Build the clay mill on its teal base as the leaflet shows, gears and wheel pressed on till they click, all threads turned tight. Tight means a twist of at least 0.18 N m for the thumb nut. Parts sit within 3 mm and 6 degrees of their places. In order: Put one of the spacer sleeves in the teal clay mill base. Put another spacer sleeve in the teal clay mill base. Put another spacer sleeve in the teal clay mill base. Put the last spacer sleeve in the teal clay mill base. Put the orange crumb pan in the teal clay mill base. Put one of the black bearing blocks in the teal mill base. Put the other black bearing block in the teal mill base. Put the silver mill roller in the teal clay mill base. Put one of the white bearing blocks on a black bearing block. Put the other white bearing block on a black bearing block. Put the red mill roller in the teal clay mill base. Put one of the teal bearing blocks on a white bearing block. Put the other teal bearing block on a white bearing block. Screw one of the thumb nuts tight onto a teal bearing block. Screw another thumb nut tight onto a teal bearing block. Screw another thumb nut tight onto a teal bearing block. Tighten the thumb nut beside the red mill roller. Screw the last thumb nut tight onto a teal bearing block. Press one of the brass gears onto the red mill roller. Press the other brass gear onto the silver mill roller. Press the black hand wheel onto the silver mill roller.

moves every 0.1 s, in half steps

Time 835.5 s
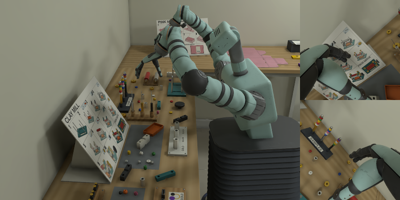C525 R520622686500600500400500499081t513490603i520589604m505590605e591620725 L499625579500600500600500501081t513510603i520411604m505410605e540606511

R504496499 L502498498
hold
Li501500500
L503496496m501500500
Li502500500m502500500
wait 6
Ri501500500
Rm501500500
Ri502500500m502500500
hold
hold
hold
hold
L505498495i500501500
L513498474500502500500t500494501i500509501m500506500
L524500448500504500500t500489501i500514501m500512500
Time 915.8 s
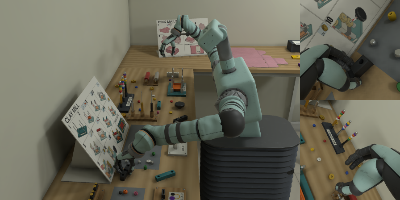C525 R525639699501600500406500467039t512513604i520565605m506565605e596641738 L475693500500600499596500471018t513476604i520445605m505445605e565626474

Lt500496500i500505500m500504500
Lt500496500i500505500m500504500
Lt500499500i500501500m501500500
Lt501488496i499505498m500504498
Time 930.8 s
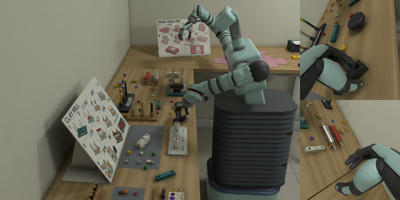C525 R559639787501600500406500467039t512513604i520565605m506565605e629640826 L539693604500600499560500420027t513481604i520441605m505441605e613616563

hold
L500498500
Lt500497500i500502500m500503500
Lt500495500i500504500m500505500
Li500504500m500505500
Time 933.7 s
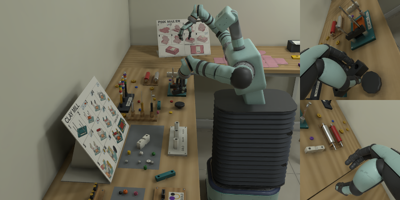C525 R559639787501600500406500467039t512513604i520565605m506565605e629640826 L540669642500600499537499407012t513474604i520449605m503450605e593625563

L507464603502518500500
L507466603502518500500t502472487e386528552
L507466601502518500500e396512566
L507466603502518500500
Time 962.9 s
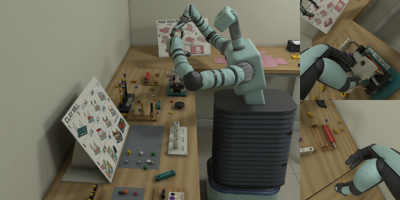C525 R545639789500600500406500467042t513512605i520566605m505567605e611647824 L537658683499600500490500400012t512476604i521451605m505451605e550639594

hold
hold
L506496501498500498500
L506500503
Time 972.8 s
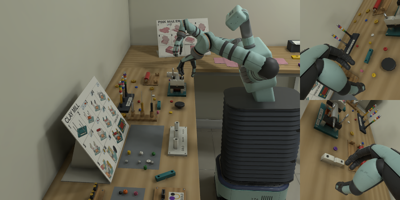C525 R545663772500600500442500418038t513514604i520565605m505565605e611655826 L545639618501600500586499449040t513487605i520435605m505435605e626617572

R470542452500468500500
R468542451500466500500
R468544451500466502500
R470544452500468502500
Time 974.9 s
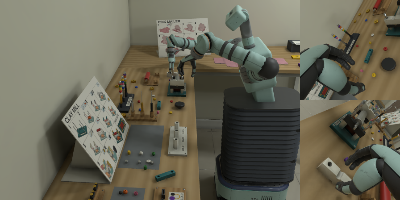C525 R535686754500600500482500402035t513516604i520563605m505563605e596662815 L545639618501600500586499449040t513487605i520435605m505435605e626617572

R508524500498500500500t500501500i500498500m500498500
R504512501t500507499i500497499m500497499
R502502500t500501500i500499500m500499500
Rt500507499i500497500m500497499
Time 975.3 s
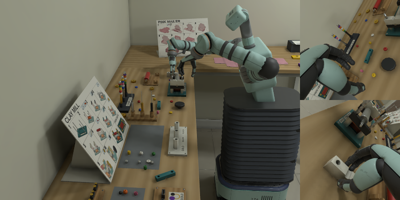C525 R536689754500600499482499402026t513521604i520559605m505559605e597664815 L545639618501600500586499449040t513487605i520435605m505435605e626617572

Rt501516496i499492499m500492498
Rt500501501i500497501m500497501
Rt500500501i500497500m500498501
Rt500503500m500499500
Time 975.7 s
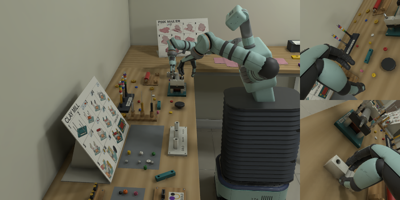C525 R536689754500600499482499402018t513525604i520555605m505556605e597664815 L545639618501600500586500449040t513487605i520435605m505435605e626617572

Rt502518494i499491497m500492497
Rt503527488i498486495m499487494
Rt503524489
Ri498486495
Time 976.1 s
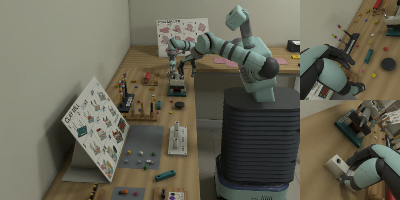C525 R536689754500600499482499402012t513529603i519554605m505554604e597664815 L545639618501600500586499449040t513487605i520435605m505435605e626617572

Rm500488495
hold
hold
R502484500
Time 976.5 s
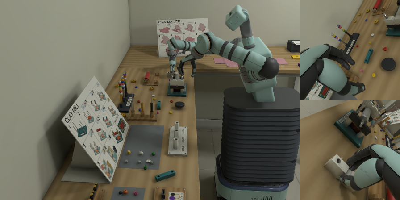C525 R536689754500600499482499402012t513529603i519554605m506554604e597664815 L545639618501600500586499449040t513487605i520435605m505435605e626617572

R503468496
R505448474
R509432451
R510426435
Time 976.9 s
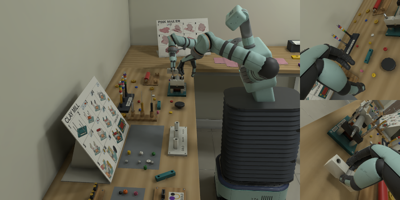C525 R537679748500600499482499402012t513529603i519554605m506554604e593659814 L545639618501600500586499449040t513487605i520435605m505435605e626617572

R510426427500498500500
R512428423500494500500
R513432419500492502500
R512436417498492502500
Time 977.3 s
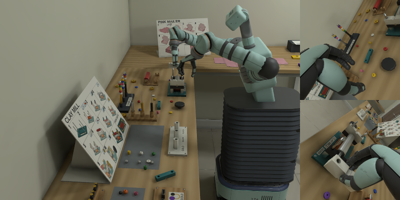C525 R538664731500600500486500401012t513529603i519554605m506554604e584649805 L545639618501600500586499449040t513487605i520435605m505435605e626617572

R512442417498494500500
R511464431498496500500
R509486451498496500500
R507494475t501523490m499487495
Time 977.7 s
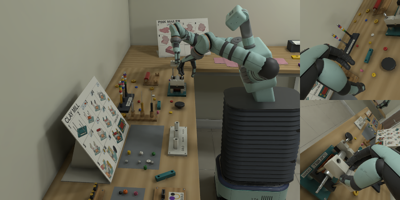C525 R540657716501600499490500401012t513529603i519554605m506554604e577644794 L545639618501600500586499449040t513487605i520435605m505435605e626617572

hold
R504498503500500502500
hold
R502496502
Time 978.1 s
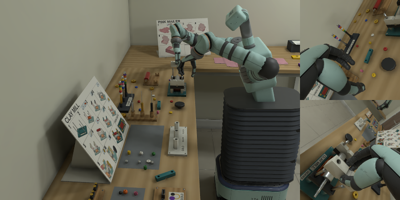C525 R540657715500600499490499401012t512529603i519553605m505554605e576644794 L545639618501600500586500449040t513487605i520435605m505435605e626617572

R502496502
R504500503498500502500
R505502505495500505500
R505506505495500503500
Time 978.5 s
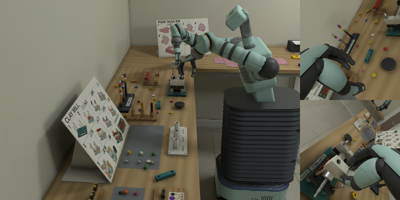C525 R541657715498600497490497401012t512529603i519553605m505554605e577645795 L545639618501600500586500449040t513487605i520435605m505435605e626617572

R504508503
R502508500
R502508500
R504508503
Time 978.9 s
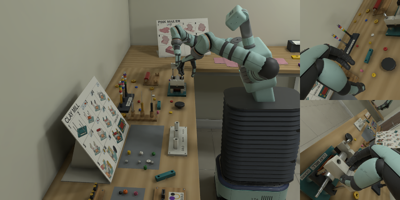C525 R541660715498600497490497401012t512529603i519553605m505554605e577647795 L545639618501600500586500449040t513487605i520435605m505435605e626617572

R504508503
R502508502
R502508502
R504508501
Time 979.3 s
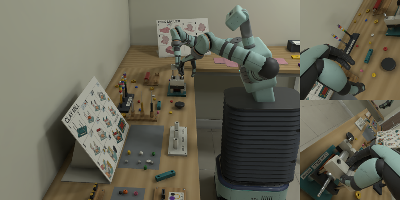C525 R541662715498600497490496401012t512529603i519553605m505554605e577649796 L545639618501600500586500449040t513487605i520435605m505435605e626617572

R504508501
R502508502
hold
hold
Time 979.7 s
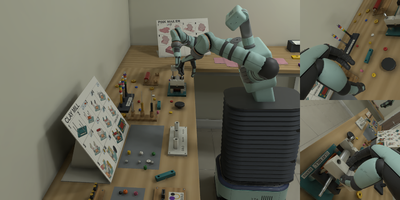C525 R541664715498600497490497401012t512529603i519553605m505554605e578650796 L545639618501600500586499449040t513487605i520435605m505435605e626617572

hold
R502512500
R502528500
R502536502
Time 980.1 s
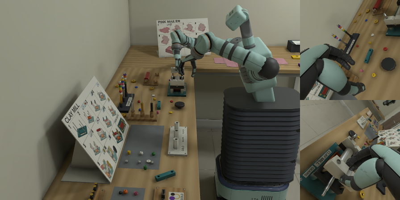C525 R541668715498600497490497401012t512529604i519553605m505553605e578652796 L545639618501600500586500449040t513487605i520435605m505435605e626617572

R502536502
R502528502
R502518500t503524489m499487494
hold
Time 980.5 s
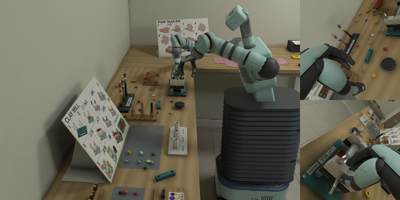C525 R541674715498600497490497401012t512529604i519553605m505553605e579657797 L545639618501600500586500449040t513487605i520435605m505435605e626617572

hold
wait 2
R502496502t501513496i499493498m500493497
Rt500499500i500499500m500499500
R502494502i500501500m500501500
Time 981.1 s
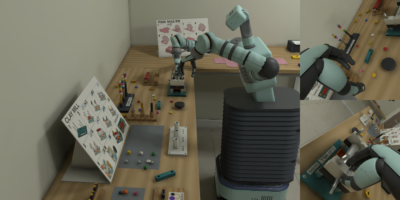C525 R541674715498600497490497401014t513527604i519554605m504554605e579657797 L545639618501600500586500449040t513487605i520435605m505435605e626617572

Rt500499500i500502500m500502500
R502494502t500499500i500502500m500502500
R502492500t500498500i500503500m500503500
R504482501t500490500i500508500m500508500
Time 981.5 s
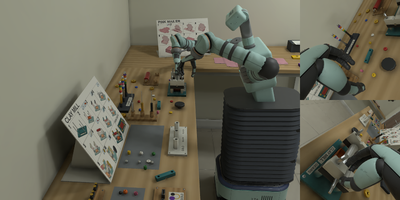C525 R541673715498600497490497401019t512525604i519556605m504556605e579656797 L545639618501600500586500449040t513487605i520435605m505435605e626617572

R504472503500502500500t500485500i500514500m500513500
R498462502500514500500t500485500i501513500m501512500
R489458502500526500500i501507500
R477462504500534500500
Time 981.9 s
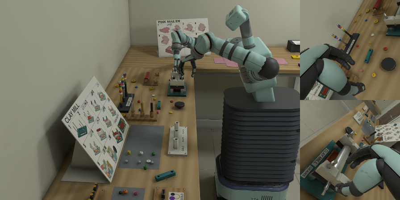C525 R539666715498600497480497402047t512510604i520570605m505570605e578650797 L545639618501600500586500449040t513487605i520435605m505435605e626617572

R466470506500536500500
R457482510500536500500
R454494516500536500500
R454500518498536500500
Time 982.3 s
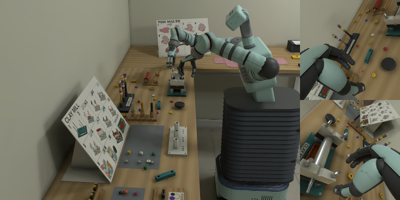C525 R530662717498600498454497411050t512508604i520570605m505570605e578646796 L545639618501600500586500449040t513487605i520435605m505435605e626617572

R456506520500536500500
R457510522500536500500
R459510523500536500500
R459514525500536500500
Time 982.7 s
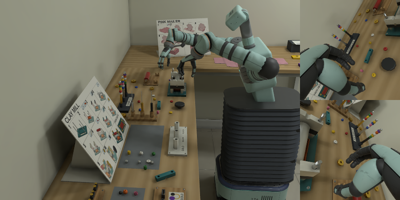C525 R520665722499600498432498427050t512508604i520570605m505570605e577645796 L545639618501600500586500449040t513487605i520435605m505435605e626617572

R461514525500534500500
R462516528500534500500
R464516528502536500500
R464518528502536500500
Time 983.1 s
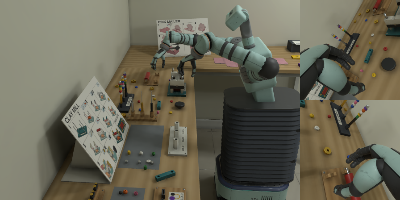C525 R511669727499600499415499448050t512508604i520570605m505570605e577645795 L545639618501600500586500449040t513487605i520435605m505435605e626617572

R464516530500536500500
R466516530500536500500
R468516531500536500500
R467518533502536500500
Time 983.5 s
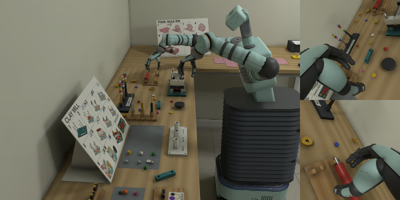C525 R503673734500600499404500473050t512508604i520570605m505570605e576645793 L545639618501600500586500449040t513487605i520435605m505435605e626617572

R469518535502536500500
R469518535500536500500
R471516533500534502500
R478514529502528500500
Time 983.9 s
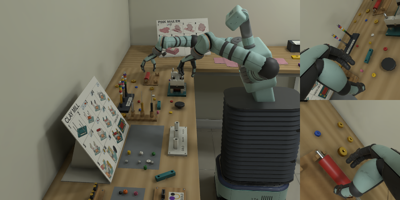C525 R495678741500600499400500500050t512508604i520570605m505570605e575645790 L545639618501600500586500449040t513487605i520435605m505435605e626617572

R486510522500522500500
R493504513
hold
hold
